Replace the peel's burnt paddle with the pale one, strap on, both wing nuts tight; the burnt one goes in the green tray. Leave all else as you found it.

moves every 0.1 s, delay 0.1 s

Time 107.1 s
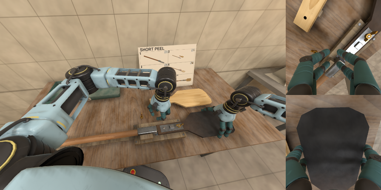C549 R596628312500600500515500401112t518423624i519576625m481577625r481423625e621549244 L522610312499600500562500421016t518516631i519484631m481484631r481516631e447563323 E517549

Rm500475509r500529510 L556494472500548499500
L546495476500540499500
L531496484500527499500
L516498491500515499500
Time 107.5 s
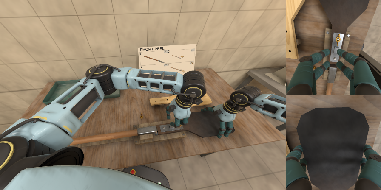C549 R596628312500600500515500401112t518423624i519576625m481576625r481423625e621549244 L538608305499600500520500402016t518516631i519484631m481484631r481516631e464561320 E517549

Rt500512505i500477508r500528509
hold
hold
hold
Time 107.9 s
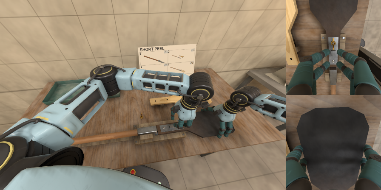C549 R596628312500600500515500401112t518423624i519576625m481577625r481423625e621549244 L540608304499600500514500401016t518516631i519484631m481484631r481516631e466560319 E517549

Rt500514506i500474509m500473509r500531510 L509510501500500499500
L518519502500501499500
L520525502
L515525502t500495500i500505500m500505500r500495500
L508523501
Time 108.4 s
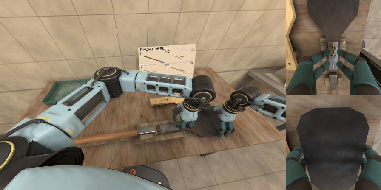C549 R596628312500600500515500401112t518423624i519576625m481576625r481423625e621549244 L545614305500600500513500401016t518516631i519484631m481484631r481516631e470563317 E517549

L503521500t500495500i500505500m500505500r500495500
L500515500t500495500i500505500m500505500r500495500
Lt500495500i500505500m500505500r500495500
Lt500495500i500505500m500505500r500495500
